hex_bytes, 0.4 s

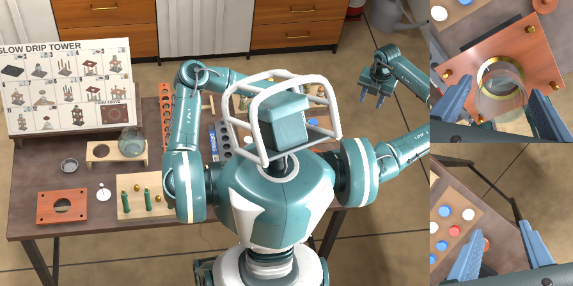R 545 1488 1254, 0 100 -1, 88 0 -47, 44. L 260 1505 1103, 0 100 0, 83 -1 -56, 71. Base. Camera 1708, 2 81 59, 100 -3 0

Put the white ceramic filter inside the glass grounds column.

80080080080080080099A7E07E660B8008008005A8800800800
